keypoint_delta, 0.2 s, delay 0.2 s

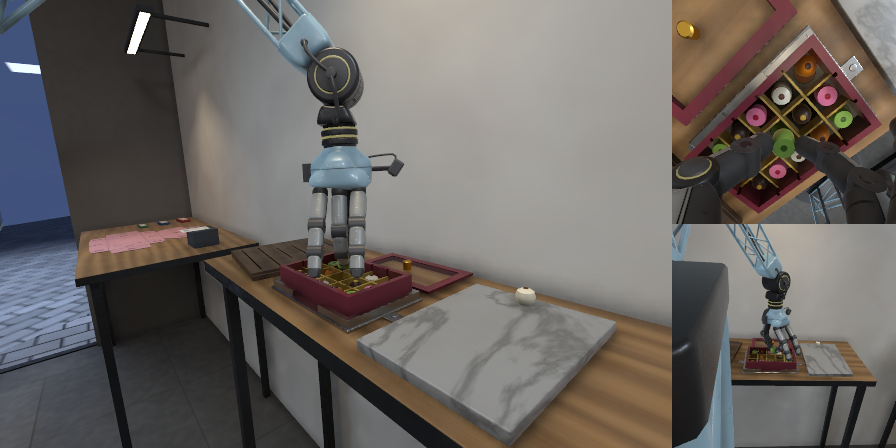R 7 150 555, 0 100 -2, -15 -2 -99, 20, tips 0 -23 176, 30 109 168, 0 21 178, -30 109 169. Camera 232, -1 18 98, 100 6 0

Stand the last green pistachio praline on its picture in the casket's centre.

R491508506496499484501499513t500505499i500499501m500494498r500500500
